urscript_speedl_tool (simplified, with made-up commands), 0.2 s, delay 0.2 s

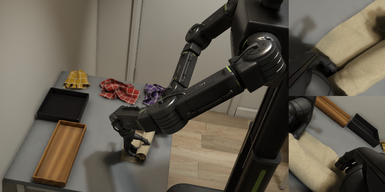R 132 1071 1116, 2 99 -13, -99 4 14, 64, tips 12 1 105, 18 77 105, 3 78 105, -11 79 102, -23 80 90. L 109 1076 993, 85 53 0, 53 -85 -7, 41, tips 14 -10 104, 17 -63 105, 3 -63 105, -11 -65 102, -23 -58 92. Base. Camera 1111, 7 63 77, 99 -11 0

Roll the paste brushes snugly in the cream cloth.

right: speedl(in_tool([-0.001, -0.002, 0.002, -0.60, 0.00, -0.07]), a=5)
right: rq_move(72)
right: set_thumb([0.000, 0.000, 0.000])
right: set_index([0.000, 0.000, 0.000])
right: set_middle([0.000, -0.011, 0.000])
right: set_ring([0.000, 0.007, 0.000])
right: set_little([0.000, 0.000, 0.002])
left: speedl(in_tool([0.000, 0.000, 0.000, 0.00, 0.00, 0.00]), a=5)
left: rq_move(172)
left: set_thumb([0.000, 0.000, 0.000])
left: set_index([0.000, 0.000, 0.000])
left: set_middle([0.000, 0.000, 0.000])
left: set_ring([0.000, 0.000, 0.000])
left: set_little([0.000, 0.000, 0.000])
set_base([0.000, 0.000, 0.00])
